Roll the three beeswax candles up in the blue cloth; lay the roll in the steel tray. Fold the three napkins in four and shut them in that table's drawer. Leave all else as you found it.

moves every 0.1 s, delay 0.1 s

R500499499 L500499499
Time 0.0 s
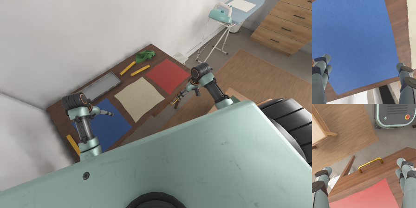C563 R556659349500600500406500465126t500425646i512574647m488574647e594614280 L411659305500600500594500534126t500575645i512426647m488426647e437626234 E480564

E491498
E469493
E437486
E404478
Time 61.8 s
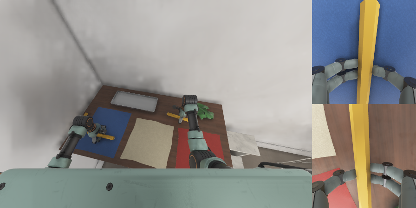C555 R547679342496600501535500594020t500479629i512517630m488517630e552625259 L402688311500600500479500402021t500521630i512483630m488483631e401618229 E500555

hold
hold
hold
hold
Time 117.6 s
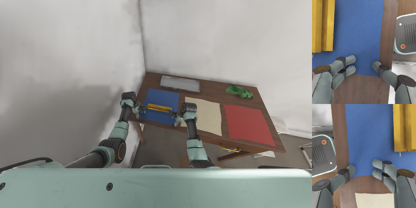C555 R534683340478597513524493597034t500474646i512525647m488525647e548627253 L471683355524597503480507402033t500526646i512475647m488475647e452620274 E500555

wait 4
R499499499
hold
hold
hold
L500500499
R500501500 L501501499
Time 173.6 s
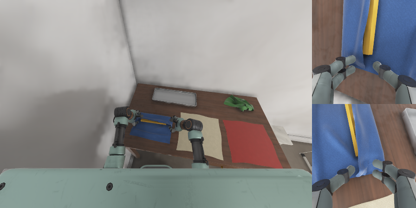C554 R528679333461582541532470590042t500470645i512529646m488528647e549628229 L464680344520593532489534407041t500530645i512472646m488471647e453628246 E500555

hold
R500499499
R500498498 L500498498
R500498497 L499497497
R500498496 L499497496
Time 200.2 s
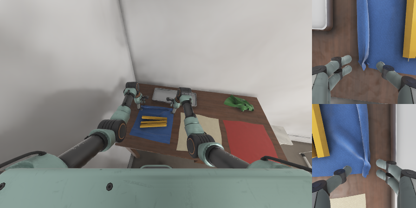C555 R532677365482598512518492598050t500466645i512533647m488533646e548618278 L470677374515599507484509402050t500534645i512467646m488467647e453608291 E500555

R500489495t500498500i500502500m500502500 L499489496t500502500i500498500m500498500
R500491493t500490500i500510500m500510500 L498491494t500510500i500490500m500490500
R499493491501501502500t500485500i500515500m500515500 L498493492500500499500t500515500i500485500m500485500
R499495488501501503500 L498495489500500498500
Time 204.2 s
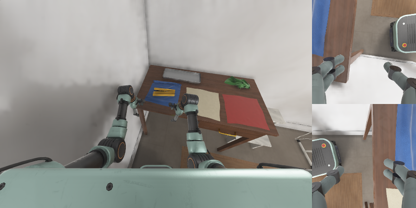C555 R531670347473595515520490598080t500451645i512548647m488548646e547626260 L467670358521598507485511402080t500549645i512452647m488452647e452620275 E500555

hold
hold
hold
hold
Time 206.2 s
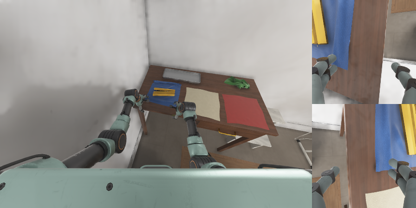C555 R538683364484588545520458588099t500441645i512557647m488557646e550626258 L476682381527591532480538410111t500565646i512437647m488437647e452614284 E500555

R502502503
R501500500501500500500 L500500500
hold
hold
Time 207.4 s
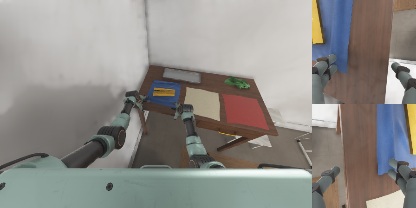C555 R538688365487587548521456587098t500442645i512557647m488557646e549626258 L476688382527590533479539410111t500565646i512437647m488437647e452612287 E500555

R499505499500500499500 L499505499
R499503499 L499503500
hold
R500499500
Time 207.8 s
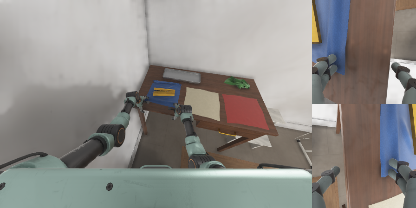C555 R538690365488587547520455587098t500442645i512557647m488557646e548626259 L475690383527591533479539410111t500565646i512437647m488437647e451611288 E500555

hold
R500499499
hold
R500500499 L500499498
L500500498
R500501499
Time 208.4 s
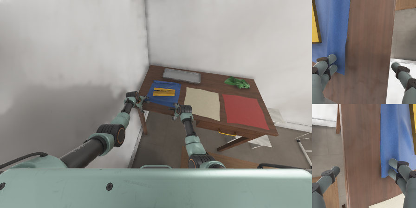C555 R538690365488587547520455587098t500442645i512557647m488557646e548626259 L475690383527591533479539410111t500565646i512437647m488437647e451611288 E500555

R499501499 L501500499
R499501500 L501501499
hold
R500501499
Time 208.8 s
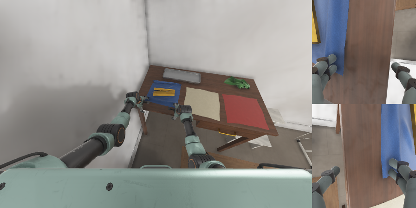C554 R537691366488587548520455587098t500442645i512557647m488558646e548626260 L476690383527590533479539410111t500565646i512437647m488436646e451611289 E500555

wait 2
L500500499
Rm500498501
hold
Rt500501500i500498500m500497501 L499500498t500499500
R501501498500500500500t500506501i500496500m500494501 L499500497500500499500t500494501i500504501m500505501
R502501497501500500500t500514501i500490501m500487501 L498501496501501499500t500496500i500503500m500505501
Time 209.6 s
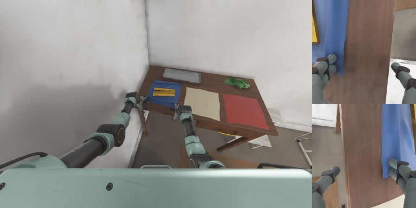C555 R538691366488587549520454587094t500445646i512555647m488558646e548626259 L475691382528590534479540411108t500562646i512438647m488435646e451611288 E500555

R502501496502500500500t500524500i500483501m500479501 L498501496502500499500t500494501i500505501m500507502
R500501496t500525498i500481500m500476500 L499501495502500500500t500485501i500511501m500515502
R499502495501500501500t500523496i500481498m500474499 L500500495502500500500t500499499i500503499m500506500
R500502496501499501500t500514497i500488499m500479499 L500501495502500499500t500502499i500502499m500505500
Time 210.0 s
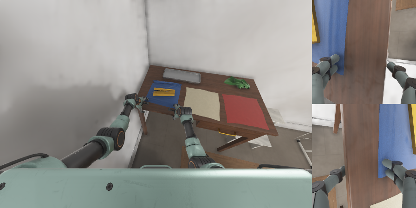C554 R538691365488584553520450584067t500461646i512542647m488550646e548627257 L475691381528588537479544412094t500554646i512445647m488440646e451614285 E500555

R500502496500499501500t500509498i500492499m500483500 L500501496502500499500t500504499m500504500
R500502496499500501500t500506499i500495500m500486500 L499500497502500500500i500502499m500506500
R499502496499500501500t500502499i500498500m500489500 L500500496502500500500t500497500i500502500
R499502495500500501500t500497500i500501500m500493501 L500500496503500499500t500496500i500504500m500506501
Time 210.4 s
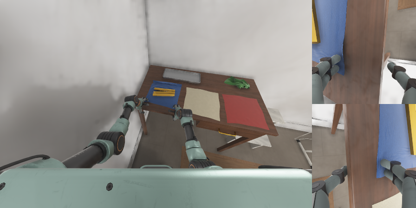C555 R538691364487582555520447583065t500462646i512541647m488548646e548627254 L475691380529587540480547414094t500556646i512447647m488442646e451616281 E500555

R499501495500500501500t500491500i500505500m500498501 L499499496503500499500m500507501
R500501495500499500500t500492500i500504500m500497500 L499499496502500500500i500505500
R500501496501499500500t500495500m500495500 L499500496502499500500t500498500m500506500
R500500497t500501500i500499500m500495500 L499499496503499499500i500505500
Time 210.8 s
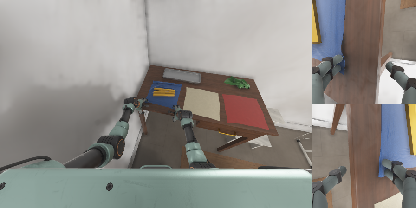C555 R537691363487581557519446582075t500454646i512544647m488549646e548628251 L474691379529585544480550416088t500553646i512451647m488445646e451619277 E500555

R500500496501500501500m500495500 L499499496503500499500t500498500i500503500m500506500
R499500496502500500500t500503500i500497500m500495500 L499499496t500497500i500504500m500506501
R499499496502500500500m500495500 L500499496502500500500i500503500m500506501
R499499496502500501500t500504500i500496500m500495500 L500499496503500500500t500493500i500505500m500506500
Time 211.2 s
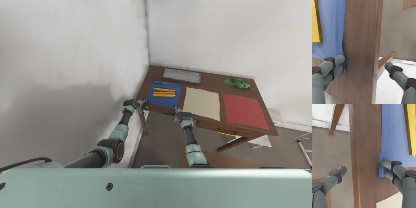C555 R537691361486580559519444580070t500457646i512542647m488548646e548628249 L474691377530583547481554418080t500550646i512455647m488450647e451621274 E500555

R500498497m500495500 L500499496503500499500t500497500m500505500
R500498497501499500500t500505500i500495500m500491500 L499499496503500499500t500494500i500505500m500508500
R500498497501499500500i500497499m500497500 L499498496t500499500i500503500m500503500
R500498497t500513498i500490499m500490500 L499498496501500500500t500490499i500509499m500510500
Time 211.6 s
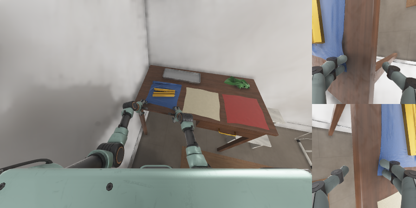C555 R537691361485579560518442580062t500462646i512538647m488543646e548628247 L474691376530581550481557420071t500545646i512459647m488454647e450622270 E500555

R499498497t500503500i500496500m500495500 L500498497501500500500t500497500i500505500m500505500
R499498497501500501500t500503500i500496500m500491500 L500497497t500496500i500505500m500508500
R500498497501499501500t500504500i500497500m500496500 L499497496501500500500t500495500i500503500m500505500
R500498497t500513497i500491498m500490499 L499497496t500495500i500505500m500509500
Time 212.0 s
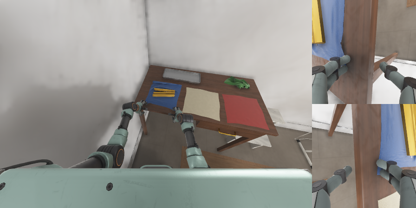C555 R537690360484578561518442579050t500468645i512532646m488539647e548628246 L473690375530580551481558421059t500539646i512466646m488461647e450623268 E500555

R499498497t500502500i500497500m500495500 L499498496t500495500m500505500
R499498497501500501500t500500501i500497501m500491500 L500497497501499500500t500495500i500504500m500501500
R499498497m500495500 L500497497t500495500i500505500m500499500
R500498497m500495500 L499497497t500495500
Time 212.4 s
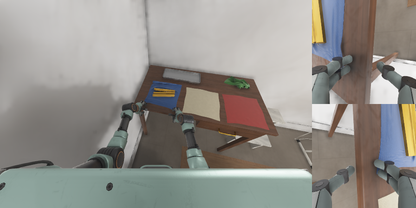C554 R536689359484577562519441579042t500472645i512527647m488534647e548629245 L473689374530580552482559421047t500532646i512471646m488464647e451624266 E500555

Rm500495500 Li500502500m500503500
Rm500495500 Lt500489497i500507498m500511498
R500499499m500499500 L500499499t500498500i500501500m500503500
Rm500494500 Lm500505500
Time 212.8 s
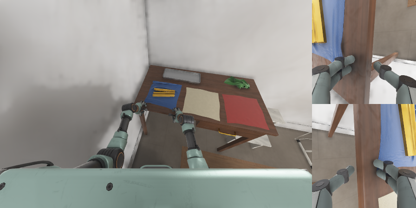C554 R536689358484577562519441579041t500472646i512527647m488533647e548629244 L473689374530580552482559421035t500525644i512475645m488470646e451624265 E500555

Rt500497500i500503500m500495499 Lt500502501m500499501
R500497499501499500500 L500497498502500499500t500501500i500498500
R500495499502499500500t500496500i500504500m500496499 L500496498t500504500i500496500m500499500
R500494499 L500496498502500500500t500507500i500493500m500498500
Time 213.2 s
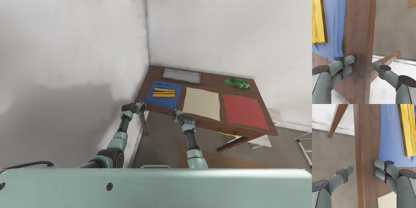C555 R537688358483576563518440578044t500469646i512530647m488529646e548629243 L473688373531579554482560422042t500529645i512472646m488469647e450624264 E500555

R499495499501500501500t500497500i500503500m500503500 L500496499t500505500i500495500m500499500
L500497499t500506500i500494500m500496500
R500497500501499500500t500497500i500503500m500505500 L500498499
R500497500 L501498499t500506500i500494500m500494500
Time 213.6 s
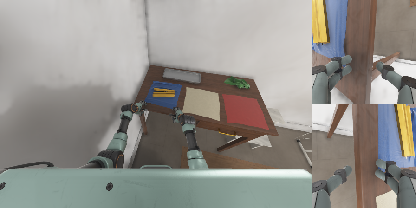C554 R536687358482575563518439577049t500466646i512532647m488532646e548629243 L473687373530578554482561423052t500535645i512466646m488466647e451625263 E500555

R499497499501500500500t500497500i500503500m500504500 Lm500496500
R499498499 L501499500501500499500t500506500i500494500m500495500
R499500500501500501500t500497500i500504500m500504500 L501500500t500504500
R499501500502499501500 L501501501501500500500t500505500i500495500m500495500
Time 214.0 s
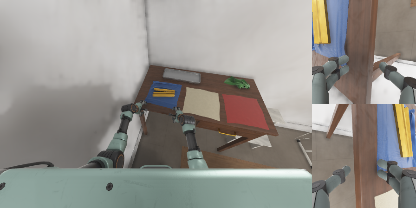C554 R536687359482575564518439577055t500463646i512535647m488535646e548629243 L473687373531578555483562423063t500541645i512460646m488461647e451625263 E500555

R500500500t500496500i500504500m500503500 L501501501m500496500
R499500500t500497500 L501501501501500500500t500505500i500495500m500494500
R499500501501500500500t500497500i500503500m500503500 L501500502m500496500
R499500501502499500500t500498500 L501500502501500500500t500505500i500495500m500495500
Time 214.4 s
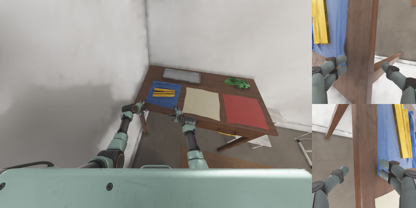C554 R535687359481573565518437576062t500460646i512539647m488538646e548629243 L474688374531577556482562424073t500546645i512455646m488455647e451624264 E500555

R499500501t500497500i500503500m500504500 L502501502
R499501500501500501500 L502501502501500500500t500505500i500495500m500495500
R499501500502500501500t500496500i500503500m500504500 L501500502t500503500
R499501500 L501501501501500499500t500505500i500494500m500494500
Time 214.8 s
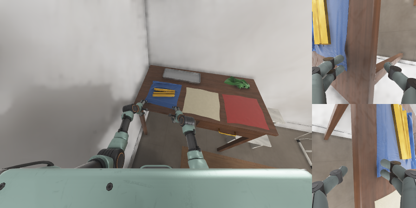C555 R535688360480572567518435574068t500457646i512542647m488542646e549629243 L474689375531576557482563425083t500551645i512451646m488451647e451624265 E500555

R499500501501499500500t500497500i500504500m500503500 L501501501t500503500i500497500m500497500
R499500501502499500500t500498500i500503500 L501501502501500500500t500506500i500494500m500495500
R499500501t500497500i500504500m500503500 L502501502t500502500i500498500m500498500
R499501500501499501500 L502501502501500500500t500506500i500494500m500494500
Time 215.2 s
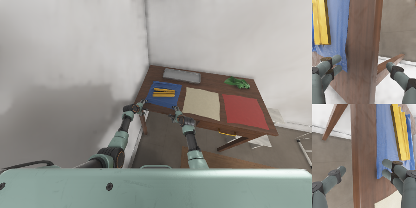C555 R535688360479570568517434573074t500454646i512545647m488545646e549629243 L475690377531575558483564425093t500556645i512445646m488446647e451623267 E500555

R499500501502499501500t500497500i500503500m500503500 L502501502t500502500i500498500m500497500
R500500501 L501501502501500500500t500506500i500494500m500494500
R499500501501500500500t500497500i500503500m500504500 L501501501t500502500i500498500m500498500
R499500500501500500500m500503500 L501501501501500500500t500506500i500494500m500494500
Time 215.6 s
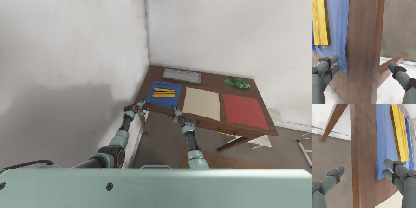C555 R534689361478569569517433572081t500451646i512548647m488549646e549629244 L476691378531575559483565426102t500560646i512441647m488441647e451623268 E500555

R499501500501499501500t500497500i500503500m500504500 L501501501t500503500i500497500m500497500
R499502500501499501500t500497500i500503500 L501501501501500499500t500506500i500493500m500494500
R500502500t500496500i500504500m500503500 L501502501t500502500i500497500m500498499
R500502500501500500500 L501503500501500500500t500506500i500494500m500494499
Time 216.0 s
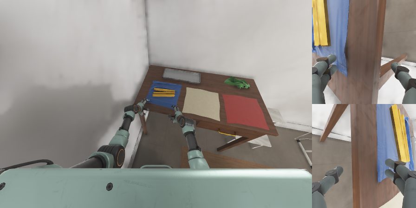C554 R534690362477568570517432571087t500447646i512551647m488551646e550629244 L476692379532574559483566427113t500566645i512435647m488436647e451623269 E500555

R499502500502500500500 L501503500
R499502499 L501503500m500496500
R499503499 L500503500501500500500
R500502500500499500500 L500502499
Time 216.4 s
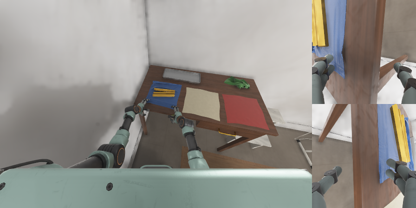C554 R533692362477567571517431570090t500446646i512553647m488552646e550629244 L477694379532573560483567428122t500570645i512431647m488431646e451622270 E500555

R500501500 L500501500
R500501500501500500500 L501501500
R500501500 L500501500
L500500499
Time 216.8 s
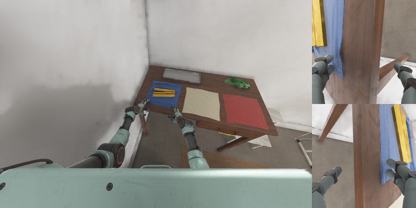C555 R534692362476566571516430570090t500446646i512553647m488552646e550629245 L477695379532573560483567428122t500570645i512431647m488431647e451622271 E500555

R500499499
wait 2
R500500500 L500500499
R500500502
R500500503 L500500499
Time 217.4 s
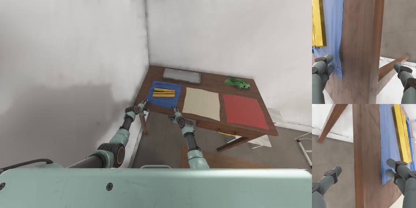C554 R534693362476566571516430570090t500446646i512553647m488552646e550629245 L477695379532573560483567428122t500570645i512431647m488431647e451622271 E500555

R500501503 L500500499
R500502502 L500500499
R500501503 L500500499
R500501502 L500501499
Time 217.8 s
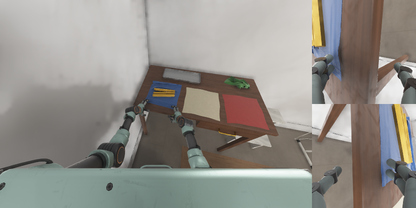C555 R534694364476566571516430570090t500446646i512553647m488553646e550629247 L477696379532573560483567428122t500570645i512431647m488431647e451622271 E500555

R500502501
R500504500 L500500499
R500504499 L500501499
hold
